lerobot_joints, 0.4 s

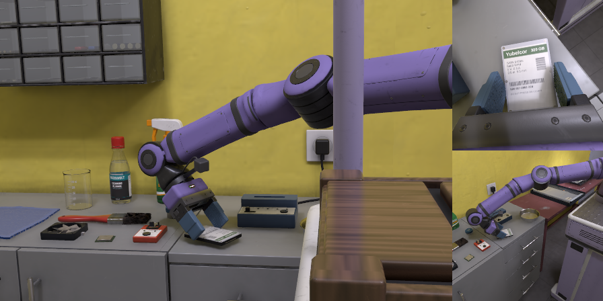R joints -44 92 47 35 -47 109 9, 639 512 33, -32 -62 -71, -89 46 0, 69. Camera -556 252 413, 97 18 -18, 17 -98 -3
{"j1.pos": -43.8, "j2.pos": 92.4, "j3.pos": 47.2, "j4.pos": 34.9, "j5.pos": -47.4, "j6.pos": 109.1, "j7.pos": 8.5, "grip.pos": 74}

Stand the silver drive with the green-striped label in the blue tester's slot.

{"j1.pos": -33.2, "j2.pos": 78.2, "j3.pos": 48.9, "j4.pos": 60.1, "j5.pos": -49.0, "j6.pos": 91.1, "j7.pos": 29.2, "grip.pos": 59}
